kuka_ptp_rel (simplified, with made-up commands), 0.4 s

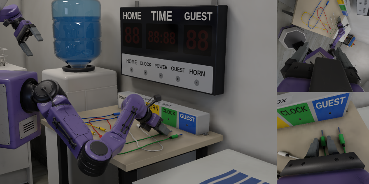R joints 136 136 51 131 12 78 15, 405 -571 819, 63 -43 -64, -56 -83 0, 30. L joints 156 21 35 78 46 -103 42, 464 60 1150, -22 -67 -71, -19 -69 70, 94. Torso joints 601. Camera -1030 -910 1305, 93 29 -21, 30 -95 0

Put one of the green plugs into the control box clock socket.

R: PTP_REL {A1 0.02, A2 -0.04, A3 -0.07, A4 -0.05, A5 -0.03, A6 0.02, A7 0.04}
R: GRIP(0.0)
